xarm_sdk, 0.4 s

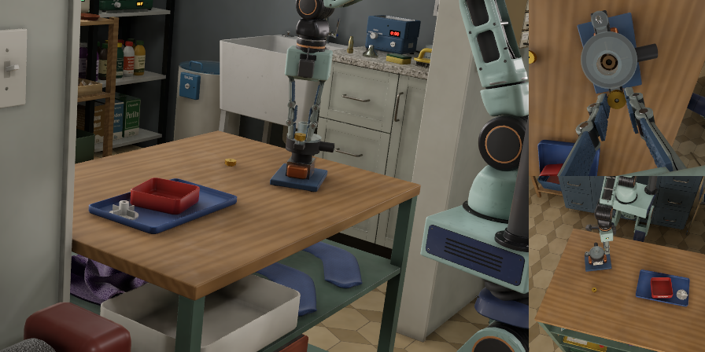R 504 64 1015, 0 0 -100, -84 -54 0, 26. Base. Camera -704 1561 1469, 63 -72 -28, -73 -67 10
arm.set_servo_cartesian([504.3, 64.1, 1014.5, -179.9, -0.1, -57.0])
arm.set_gripper_position(157)
base.move(0.0, 0.0, 0.0)

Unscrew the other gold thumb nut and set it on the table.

arm.set_servo_cartesian([504.2, 64.1, 1015.5, -180.3, 0.2, -13.0])
arm.set_gripper_position(84)
base.move(0.0, -0.2, 0.0)
